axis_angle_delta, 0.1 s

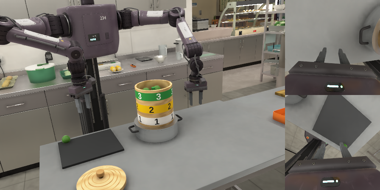R 277 -209 178, 0 1 -100, 39 -92 -1, 48. L 517 323 104, 0 0 -100, -53 -85 0, 40. Base. Camera 1291 -611 584, -76 57 -33, 62 78 -8

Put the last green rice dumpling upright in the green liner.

right position: -2.2 -4.0 -3.0; rotation: -0.06 -0.01 1.00 0.4
left position: 0.0 0.0 0.0
base: 0.0 0.0 0.0
